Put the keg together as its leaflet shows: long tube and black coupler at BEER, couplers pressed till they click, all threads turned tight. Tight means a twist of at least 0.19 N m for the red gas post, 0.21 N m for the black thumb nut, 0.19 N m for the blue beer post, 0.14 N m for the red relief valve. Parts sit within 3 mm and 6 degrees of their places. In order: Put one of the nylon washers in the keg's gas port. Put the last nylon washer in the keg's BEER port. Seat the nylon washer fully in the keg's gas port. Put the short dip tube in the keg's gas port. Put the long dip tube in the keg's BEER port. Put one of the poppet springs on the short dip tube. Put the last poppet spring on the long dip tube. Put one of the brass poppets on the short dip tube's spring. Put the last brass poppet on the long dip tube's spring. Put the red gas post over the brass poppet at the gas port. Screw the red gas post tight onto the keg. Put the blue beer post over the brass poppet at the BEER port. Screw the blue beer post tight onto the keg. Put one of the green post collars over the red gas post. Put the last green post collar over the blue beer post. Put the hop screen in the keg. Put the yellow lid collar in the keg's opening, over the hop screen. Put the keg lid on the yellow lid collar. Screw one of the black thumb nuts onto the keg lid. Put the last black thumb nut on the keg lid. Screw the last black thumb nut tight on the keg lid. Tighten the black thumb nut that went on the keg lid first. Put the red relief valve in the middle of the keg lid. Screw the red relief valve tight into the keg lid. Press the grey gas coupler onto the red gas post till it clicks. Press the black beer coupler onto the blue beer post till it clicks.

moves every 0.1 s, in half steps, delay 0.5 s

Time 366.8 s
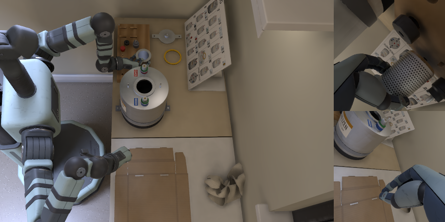C566 R483804333500600500574500567000t513537604i514546605m505537557r492535550e429775267 L501849472560519578421500561052t513493605i520429606m505429605r492464547e460764453

L496498501
hold
hold
hold
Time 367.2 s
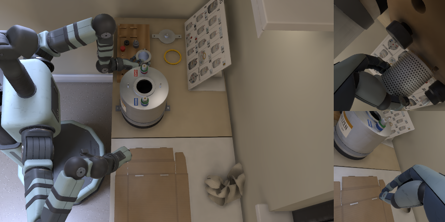C566 R482804332500600500574500567000t513537604i514546605m505537557r492535550e429775267 L501851472560519578421500561052t512493605i520429606m505429605r492464547e461766453

hold
hold
Lt501493500i500504500m500504500
L498500502500500498500t500499500i500501500m500501500
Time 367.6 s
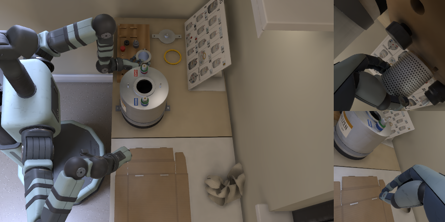C566 R482804333500600500574500567000t513537604i514546605m505537557r492535550e429775267 L501851472560519578421500561052t512493605i520429606m505429605r492464547e461766453

L498500502498500498500t500501500i500499500m500499500
L498500502498500498500
Lt500501500i500499500m500499500
L498498500499500496500i500499500m500499500
Lt500504500i500496500m500496500
L496500501498500498500t501507500i500492500m500492500r500501503
L491498494t501510500i500489500m500489500r500502505
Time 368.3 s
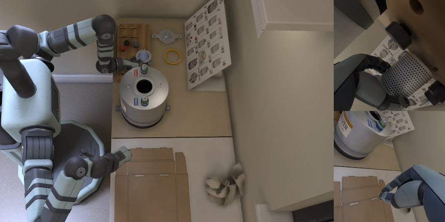C566 R482804332500600500574500567000t513537604i514546605m505537557r492535550e429775267 L501851472560519578421501561055t512495605i520428606m505428605r492464547e461766453

L485492485t501510499i500489499m500489500r500502506
L479484476m500492500r500501505
L476476472r500500504
L476466472
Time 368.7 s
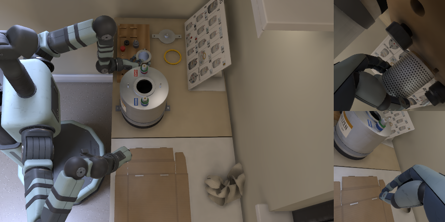C566 R482804333500600500574500567000t513537604i514546605m505537557r492535550e429775267 L501851472560519578421502561058t512496605i520426606m505426605r492464547e461767452

L477460476
L482464483
L490470490
L495484495
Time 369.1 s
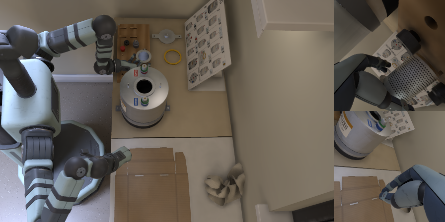C566 R482804333500600500574500567000t513537604i514546605m505537557r492535550e429775267 L497849468560519577421503561081t513508604i520413605m505413606r492466553e460764453

hold
L496500503
hold
hold
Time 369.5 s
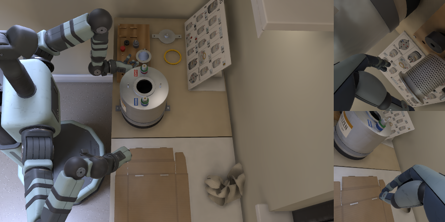C566 R482804332500600500574500567000t513537604i514546605m505537557r492535550e429775267 L494841463560519578421503561081t513508604i520413605m505412606r492466555e456757455

hold
Lm500501500
Lt500501500i498499500m499515499
Li495499500m499537487
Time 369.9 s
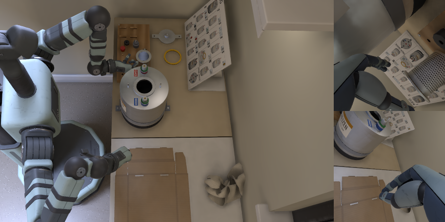C566 R483804333500600500574500567000t513537604i514546605m505537557r492535550e429775267 L493840463560519578421503561081t513508604i520413605m505412606r492466555e456757455

Lt500502499i494499499m500547467
Lt500501500i495500500m501534461
Lm501515470
Li499498499
hold
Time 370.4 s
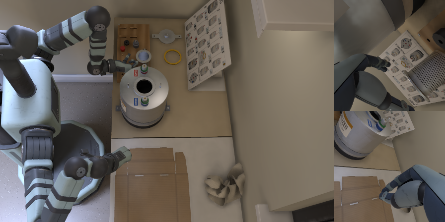C566 R482804333500600500574500567000t513537604i514546605m505537557r492535550e429775267 L493840463560519578421503561080t513509604i519412604m505421605r492466555e456757455

hold
hold
hold
hold
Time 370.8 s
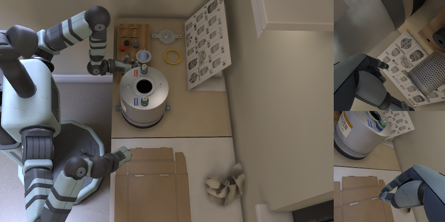C566 R482804333500600500574500567000t513537604i514546605m505537557r492535550e429775267 L493840463560519578421503561061t513510603i513412604m505463567r492466555e456757455

Le495502526
L498498500e487506558
Le481512575
L498500500e479520578
Le479526574
L500498500500502500500e476530570
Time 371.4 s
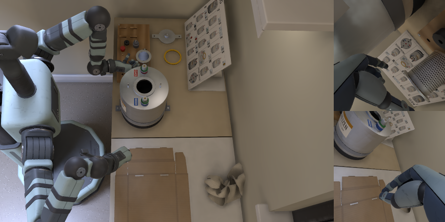C566 R482804333500600500574500567000t513537604i514546605m505537557r492535550e429775267 L493840463560519578421503561061t513510603i513411604m505463563r492466555e456757455

Le475538566
L498498500e478542560
L498498500500500498500e480546553
Le481548547
